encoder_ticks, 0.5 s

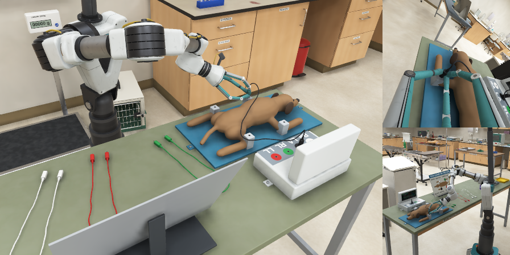R joints 115 -2 -107 107 -143 58 0, 542 308 80, 66 56 -51, 69 -72 10, 4, tips 0 -15 198, 1 4 196, -5 4 197. Torso joints 259. Base. Camera 987 -773 728, -45 67 -59, 82 57 3
3354,2022,835,3266,417,2703,2050,4,0,-15,198,1,4,196,-5,4,197,259,0,0,2048

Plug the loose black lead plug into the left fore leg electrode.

3339,2018,822,3256,407,2699,2050,3,0,-16,198,2,5,197,-6,5,198,259,0,0,2048
